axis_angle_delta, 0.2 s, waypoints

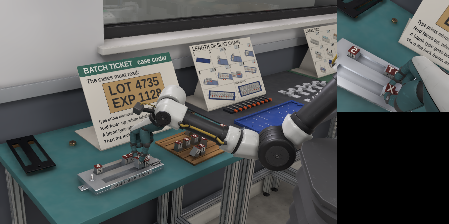R 577 -256 57, 3 24 -97, 76 -63 -13, 5, tips 15 33 124, 15 61 125, 7 45 63, -11 43 56, -22 42 51. Base. Camera 335 744 637, 14 -91 -38, -98 -17 5

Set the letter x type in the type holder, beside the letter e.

position: -0.1 -0.2 -0.5; rotation: -0.12 -0.78 -0.61 0.8; gripper: 0.0; thumb: 0.2 1.9 -0.7; index: 0.3 -2.0 -0.8; middle: 0.0 0.0 0.0; ring: 0.0 0.0 0.0; little: 0.0 0.0 0.0
base: 0.0 0.0 0.0
